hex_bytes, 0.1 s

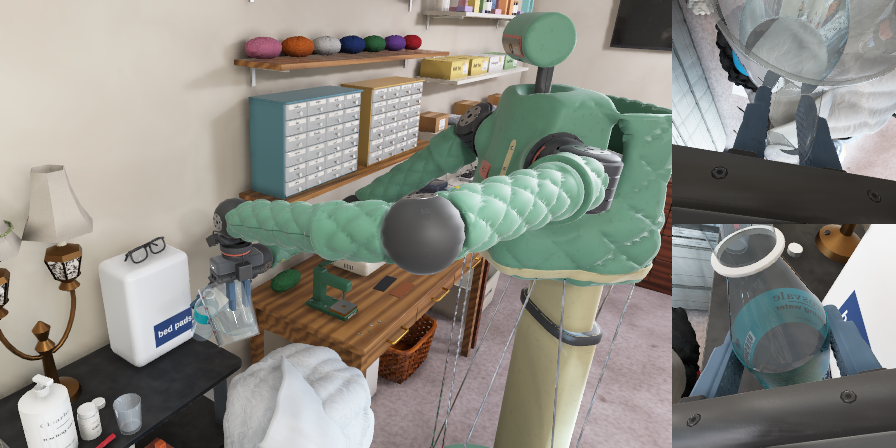R -329 755 1167, -62 50 -60, -78 -39 48, 60. L -200 620 1004, 2 100 -2, 82 0 58, 22. Camera 913, 1 38 92, 100 -4 0

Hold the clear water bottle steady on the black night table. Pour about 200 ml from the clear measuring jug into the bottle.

800800800800800800777800800800800800800E41
